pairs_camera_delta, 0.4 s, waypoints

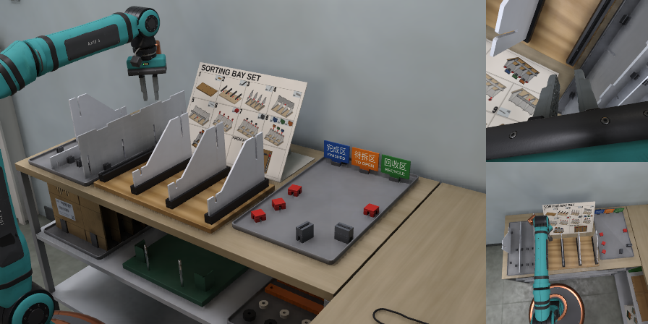R -278 -200 1795, 6 90 44, -100 8 -3, 23. Base. Camera 827, -5 -90 -44

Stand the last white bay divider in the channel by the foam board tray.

position x=-77 y=-31 z=+106 rotation rx=-2.5 ry=-44.8 rz=-21.2 | base forward=+0 left=+0 turn_left=+0.0
